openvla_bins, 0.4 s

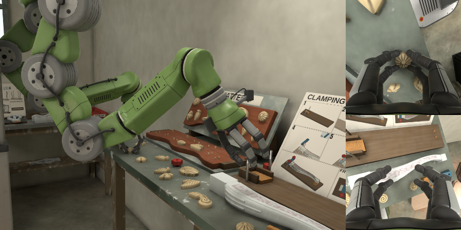R 183 98 788, 54 83 10, 25 -5 -97, 50, tips 18 -33 146, 18 33 147, -18 33 147, -18 -33 147. L -164 131 1295, -2 98 18, -100 -2 -1, 12, tips 19 13 146, 18 -15 146, -18 -15 145, -18 15 146. Base. Camera 371, 2 -98 -17

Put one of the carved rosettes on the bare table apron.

128 128 128 128 128 128 100 128 128 128 128 128 128 128 128 128 128 128 128 136 83 132 128 130 128 0 128 129 128 128 128 128 128 128 128 128 128 128 128 128 128
